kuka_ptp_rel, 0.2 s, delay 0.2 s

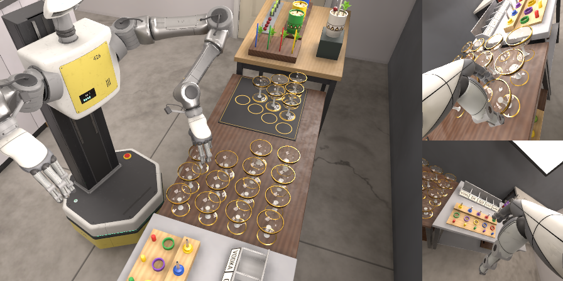R joints 74 108 -47 107 -79 76 -156, 495 -417 402, 0 0 -100, 100 0 0, 104, tips 9 -10 133, 25 112 135, 7 113 135, -11 113 131. L joints 88 57 -103 130 36 -54 88, 568 73 101, 0 0 -100, -89 45 0, 79, tips 11 -4 134, 26 -98 136, 7 -99 135, -11 -43 68. Torso joints 589. Base. Camera 1093 -597 1043, -40 57 -72, 82 57 0

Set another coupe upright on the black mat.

R: PTP_REL {A1 0.08, A2 -0.05, A3 0.06, A4 -0.07, A5 0.00, A6 0.14, A7 -0.01}
L: PTP_REL {A1 2.62, A2 2.57, A3 0.36, A4 1.28, A5 3.60, A6 0.84, A7 -1.98}
L: GRIP(64.3)
L: SET_ring({ring_x 0.0, ring_y -0.5, ring_z -2.8})
